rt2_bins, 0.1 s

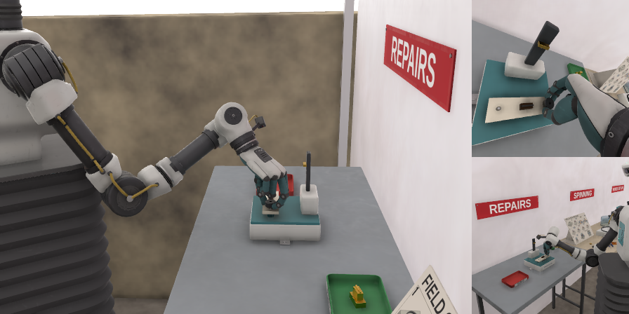R 495 -358 88, 0 0 -100, 42 -91 0, 19, tips 15 30 124, 23 63 125, 6 64 124, -10 40 63, -21 39 57. Base. Camera -153 -1356 591, 46 83 -31, 87 -49 -2

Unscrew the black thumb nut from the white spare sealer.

0 128 128 128 128 128 155 245 128 128 128 128 128 128 128 128 128 128 128 128 128 128 127 128 128 128
